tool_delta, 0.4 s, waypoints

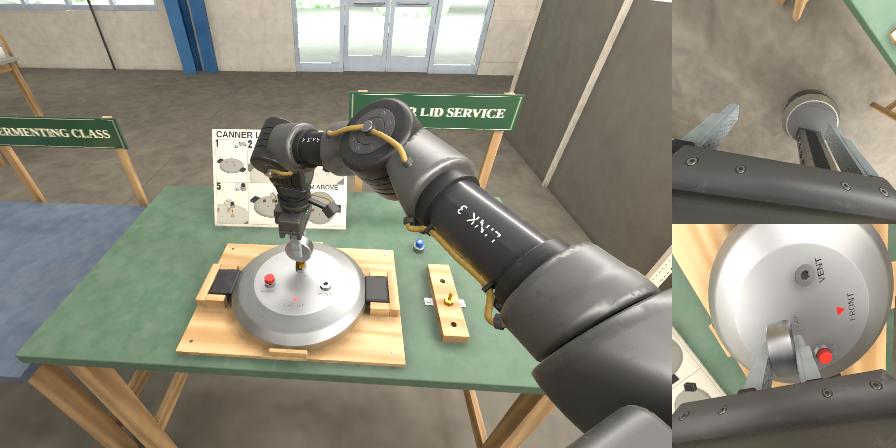R -86 522 575, 0 100 0, -15 0 -99, 26. L -495 378 106, 0 100 0, 91 0 42, 110. Base. Head -25 38. Camera 660, 0 62 79, 100 0 0

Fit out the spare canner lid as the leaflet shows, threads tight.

R500500500500500550474 L500500500 B500500500
